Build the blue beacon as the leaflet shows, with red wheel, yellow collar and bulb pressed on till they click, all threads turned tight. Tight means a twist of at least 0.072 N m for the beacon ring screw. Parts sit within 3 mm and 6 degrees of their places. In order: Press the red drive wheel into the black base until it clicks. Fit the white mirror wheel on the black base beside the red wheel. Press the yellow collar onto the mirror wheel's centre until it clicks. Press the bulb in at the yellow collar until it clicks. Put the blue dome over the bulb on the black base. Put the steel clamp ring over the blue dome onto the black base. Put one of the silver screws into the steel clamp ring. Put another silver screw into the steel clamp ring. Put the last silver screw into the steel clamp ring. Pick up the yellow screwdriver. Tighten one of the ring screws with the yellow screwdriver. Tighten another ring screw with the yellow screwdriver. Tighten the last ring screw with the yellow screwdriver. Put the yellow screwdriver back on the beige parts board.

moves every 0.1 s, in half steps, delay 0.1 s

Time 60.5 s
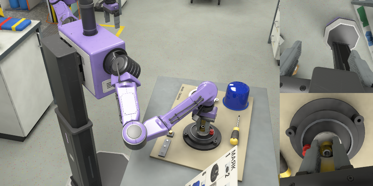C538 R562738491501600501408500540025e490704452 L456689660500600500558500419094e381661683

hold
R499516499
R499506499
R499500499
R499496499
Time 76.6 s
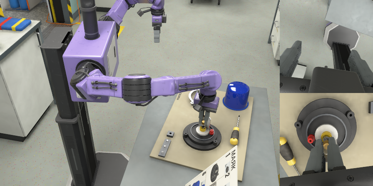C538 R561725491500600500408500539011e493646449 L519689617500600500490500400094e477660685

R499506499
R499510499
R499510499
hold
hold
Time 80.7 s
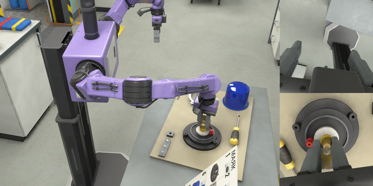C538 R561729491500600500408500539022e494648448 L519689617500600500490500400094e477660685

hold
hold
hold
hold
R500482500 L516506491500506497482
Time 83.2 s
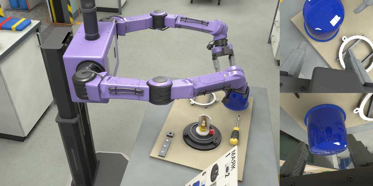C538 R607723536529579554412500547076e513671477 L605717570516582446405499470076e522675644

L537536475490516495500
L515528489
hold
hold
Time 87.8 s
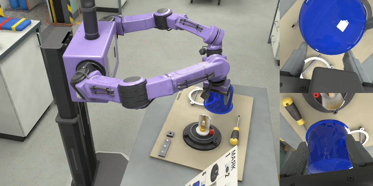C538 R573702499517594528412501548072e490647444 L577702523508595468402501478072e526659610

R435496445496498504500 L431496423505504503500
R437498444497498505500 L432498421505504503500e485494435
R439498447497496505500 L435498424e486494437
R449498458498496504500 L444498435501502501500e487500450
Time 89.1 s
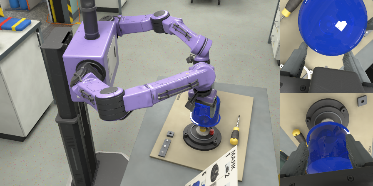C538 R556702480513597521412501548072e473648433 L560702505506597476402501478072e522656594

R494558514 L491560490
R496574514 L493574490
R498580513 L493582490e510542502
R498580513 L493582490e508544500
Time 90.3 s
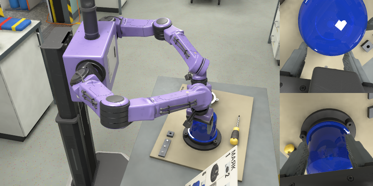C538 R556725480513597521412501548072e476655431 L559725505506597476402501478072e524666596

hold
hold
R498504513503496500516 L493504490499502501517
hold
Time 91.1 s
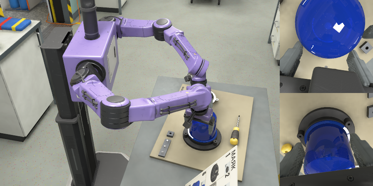C538 R556725482512597522412500547089e476655431 L559725504506597475402500479089e524666595

R499498493 L501498510
R499498493 L501498507
hold
hold
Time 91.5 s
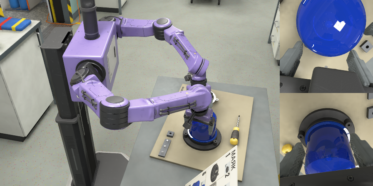C538 R555725481512597523412500547088e475656431 L559725505505597475402500479089e524666596

hold
R499480499 L500482508
R500458500 L500470524500500500490
R501426507500496500500 L504472555e512488559
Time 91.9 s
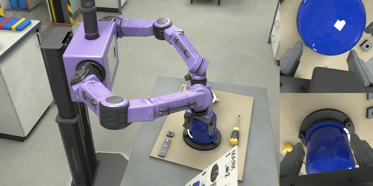C538 R555724481512597523412500547088e475655431 L559724505505597475402500479089e525666597

R507406520500492500500 L508488587500498500500
R518408551500480500500 L514506614
R532422581500470500490 L516518628500496500500e509502621
R542450607499460501500 L517524635e502510625
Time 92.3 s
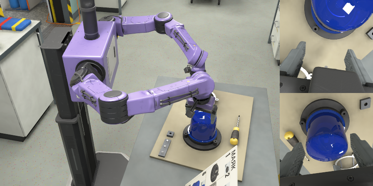C538 R557710485511596524409500541088e476651433 L560722518506597475402500478079e527664608

R549474620500456500500 L515526637500496500500e493512624
R550492627500454500500 L515526637e485512621
R551498629500452500500 L515528637501496501500e477512618
R551500629501452499500 L515528637501496501500e470514613
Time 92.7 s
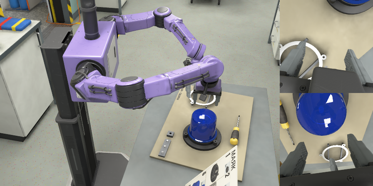C538 R565706503504597525402500519078e489646444 L563726540507596474403501476079e526665628

R552500630501452499500 L515528637501496501500e464516607
R552506630501454499500 L517528635e459516601
R551516626501454499500 L515526634501496501500e457520593
R546542614501458499500 L514526624
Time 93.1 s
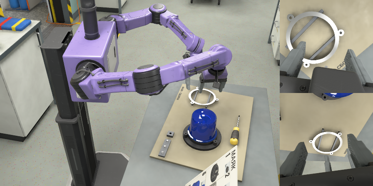C538 R573706523498597525400499492078e502646461 L565730562507596475403500474079e521668646

R537572596501464499500 L513526607
R526602565501476499500 L510528574500498500500
R515622535 L505528541
R508622512 L502520517
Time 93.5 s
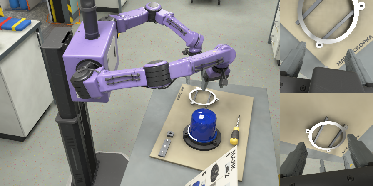C538 R579719539492596525404499473078e512656481 L568735578507596474404500473079e514671659

R503612500
R500586497499500499500
R500560500
R500532500
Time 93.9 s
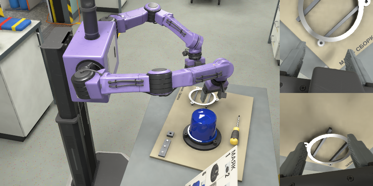C538 R579734539492597525404500472078e514663481 L568737579507597475404500473079e513671659

R500516500
hold
hold
hold
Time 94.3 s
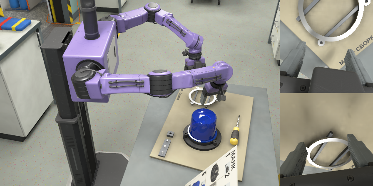C538 R579737539493597525404500473078e514665482 L568737579507597475404500473079e513671659

hold
R500516503 L500518497
R500532506 L502534496
R500548508 L503548495
R498550510 L505550493
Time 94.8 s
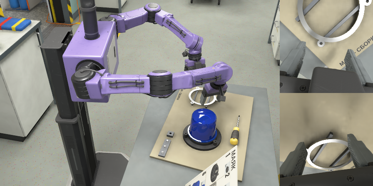C538 R579740540493597525404500472078e514667483 L568740579507597475404500473079e514673658

R500542508 L503542495e508524488
R497530508 L502532493
R498516510 L502518490
R495508512 L502508487
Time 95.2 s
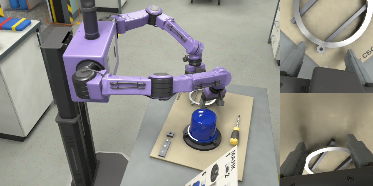C538 R579746541493597525404500473078e514670484 L568746578507597475404500473079e515675657

R495504512 L504502486
R495500512 L505500488
R498500510 L503500492
L500500492500500500500
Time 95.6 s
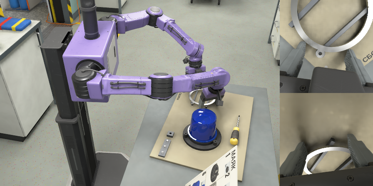C538 R578747542493597524404500473079e515671485 L569747576507597475404500472079e516676656

hold
R497500508
hold
hold
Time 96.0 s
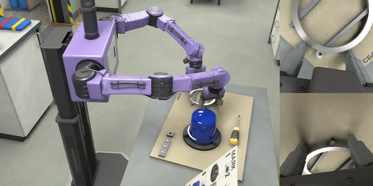C538 R579747543493597524404500473079e515671485 L569747576507597476404500472079e516676655

hold
R497480508503500500497 L499480493497500500497
R497458508504500502496 L499456493497500500496
R495426510 L500426492496500498500
R495406510507498502500 L498404491e492470512
R495392510507498502497 L499392493493502498500
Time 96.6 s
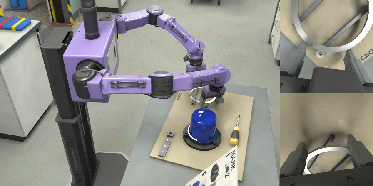C538 R579742542493597524404500473076e514668484 L569742576507597476404500472076e516673656

R495388510508500503500 L499386490492502497497
R494386508508500503497 L499386487490502498496
R491386502508502503500 L500384482490504498500
R488390489511504503500 L499388469490506498500
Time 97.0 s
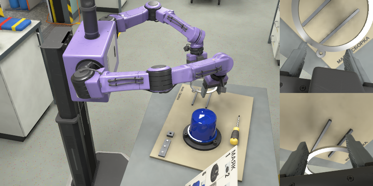C538 R579725542493596526404500473073e513660482 L569726576508596474404500472073e514667658

R482398471511508503500 L497396452490510498500e510468478
R475420445511514503500 L494418427490516498500
R469442423511518503500e460464410 L495440408490520498500
R464468409511522503500 L495468392490524498500
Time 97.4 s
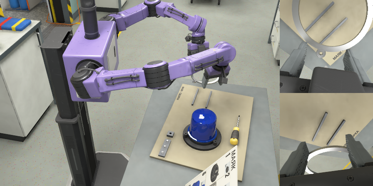C538 R577708535494595530403501478072e508651472 L569709570507595470403500477073e516661653

R463490402510524502500 L494488385490526498500
R462506400508526503500 L492504381490528498497e537512421
R462512400508526503500 L492512381490528498496e536518417
R462516400507526502500 L492516381492528500500e532520413
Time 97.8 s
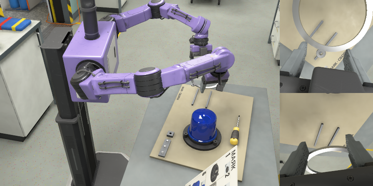C538 R572706521497594534401501489072e502649459 L569707556504594467401500489073e521660644

R462518400507526502500 L493518378492528500500e529520404
R462518400506526500500 L491518376493526501500e524520398
R463518402506524500500 L490518375494526500500e519522392
R463518402503524500500 L488516376494526500500
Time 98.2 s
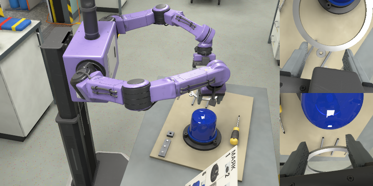C538 R567709503502593536400500504072e492651445 L568710539499594465400500503070e526663630

R463518404503524500500 L490518378494526500500
R465516407503524500500 L490516380494526500500
R468516416504524502497 L489516386494524500500
R474514435504518502496 L490512407494520500497
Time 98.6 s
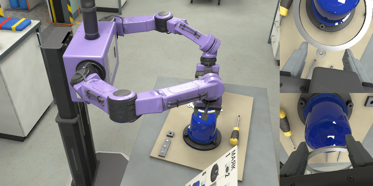C538 R562712486507593536402501517072e480653435 L568713521494593465401500517070e527665612

R481508455503512500500 L490508429494514500496
R488504481 L490504453
R494500500503504500500
hold
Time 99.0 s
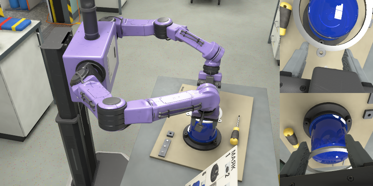C538 R558714475510593535403501526070e473656430 L567714510491593466403500525068e525667599

R499498511 L492498485496502501500
hold
hold
hold
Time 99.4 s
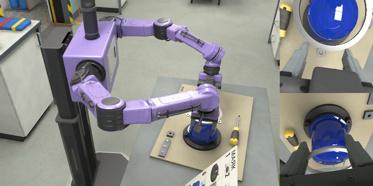C538 R558714475510593535404500527070e473656430 L568715510491593466404500526068e525667598

hold
hold
hold
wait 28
R499518511 L491518487e501522499
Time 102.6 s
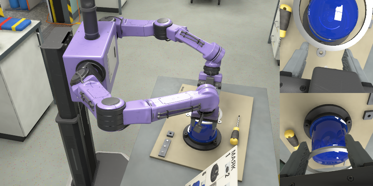C538 R558714475510593535404500527070e473656430 L568715510491594466404500526068e525667598

R497540511503500500500 L489540485496502501500e500532500
R497566511 L489566485
R497582511 L489582485
R499590511 L491590487
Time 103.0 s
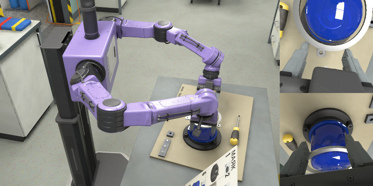C538 R557721475510593534404500527070e473657430 L567721510490594466404500527068e525670598

R499590511 L491590487
R499580511 L491580487
R499564511 L491564487
R501546513 L491546487
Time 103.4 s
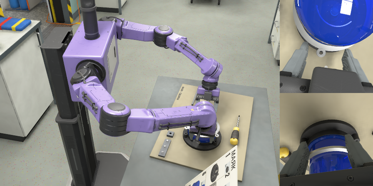C538 R557735475510593535404500528070e475661430 L567735509490593466404500527068e525676597

R501530513 L492530488
R501522513 L492522488
R501516513 L492518488
R501512513
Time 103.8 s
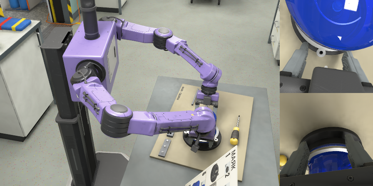C538 R557740475510593534404500528070e476663430 L567741509490593466404500527068e524679597

hold
hold
hold
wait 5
R498500507504500499508 L493500493496500501510e500512506
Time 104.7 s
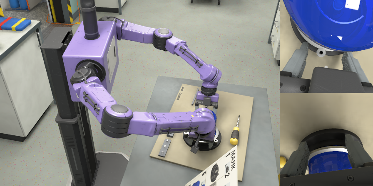C538 R557741475510593535404500528070e477664430 L567742509490593466404500527068e524680596

R496500501 L495500497
R496500493 L500500508
R496498487 L501500513
R498498489500500500500
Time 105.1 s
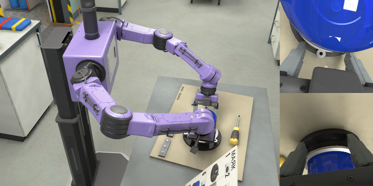C538 R557742475510593536404500527078e475664429 L567742510490593464404500527078e525681598

hold
hold
L501500501
hold
hold
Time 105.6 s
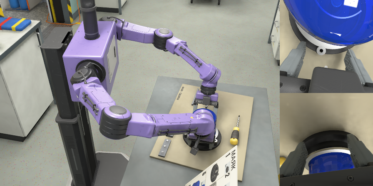C538 R557741474510593536404500527078e475664429 L567742510490593464404500527078e525681599

R495482494500498500500 L501480510
R489466488500494500460 L497462521503500500500
R477466486497482500460 L480446547510500496500
R464476490496468501460 L457442568517502495500
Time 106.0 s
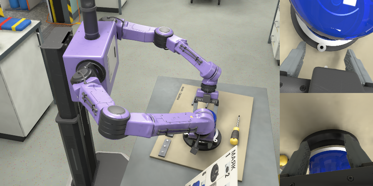C538 R556738472510593536403500526051e474664429 L567738512490593465404500527078e525680600

R449490494493452501482e492494497 L436446590526500493500e512440591
R441498497490442501500e483496493 L421452603532500493500
R434502495490434501500 L413458610535500491500
R428502495489428499500 L410460610536500492500
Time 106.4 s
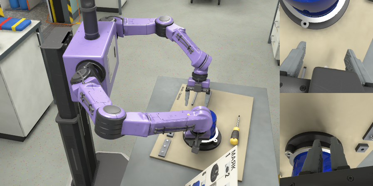C538 R548737471501594534400500501019e471662428 L557730526494597477404500527078e527671613

R425502492490426498500 L417464602533502492500
R424504493489424497500 L426468591532500493500e486440550
R425504492489424497500 L442476570524500494500
R427504493490424495500 L460482549519500497500
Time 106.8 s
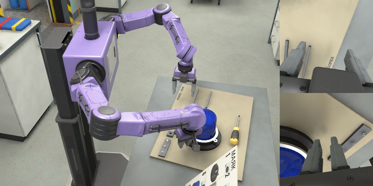C538 R536737470490596526408501461019e467662426 L545724541499600494404501527078e526660625

R428504492490424495500 L477490528
R431502492492426494500
R435504491492430494500
R441504494495436494500 L499500501
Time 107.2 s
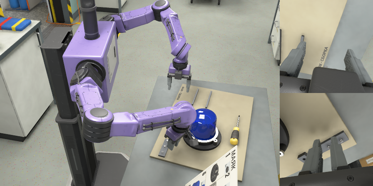C538 R525738469484598515432501427019e462662424 L541722546500600500404500527078e525656628

R451506496496446496500
R460508498496456496500
R476516497497472497500
R486522499499484499500
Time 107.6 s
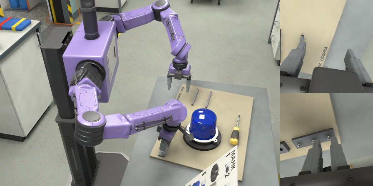C538 R517739468484598508456500410019e456664423 L541722546500600500404500527078e525656628

R494520500
hold
hold
hold
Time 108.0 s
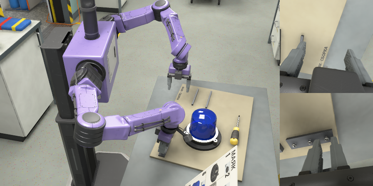C538 R516742468484599507460500408019e455665423 L541723546500600500404500527078e525656628

hold
R499510499
R499520499
R499526499
R501522499
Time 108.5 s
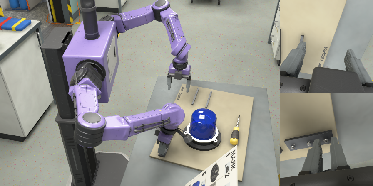C538 R516743468484598507460500408019e456665423 L541723546500600500404500527078e525656628

R500516500
hold
hold
R500500500
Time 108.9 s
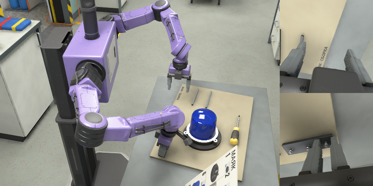C538 R516746468484598507460500408019e457665423 L541723546500600500404500527078e525656628

R500500500500500500481
hold
hold
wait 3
R500478500
